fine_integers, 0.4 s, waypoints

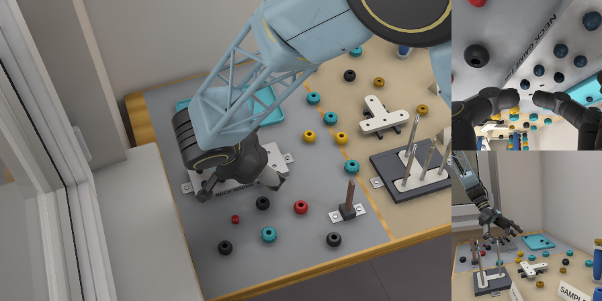R 613 341 822, 38 -35 -86, 81 58 13, 16, tips 0 -21 158, 30 104 172, 0 18 161, -30 104 172. Base. Camera -47 462 1715, 62 -6 -78, -19 -98 -8
61271,34079,82241,12308,22984,-1767,1574,0,-2148,15844,3034,10377,17157,0,1756,16054,-3034,10431,17151,0,0,0

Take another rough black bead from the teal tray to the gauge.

61231,34119,82375,12308,22978,-1780,1469,0,-2048,15822,3034,12369,15744,0,1768,16001,-3034,12293,15831,-13,1,0
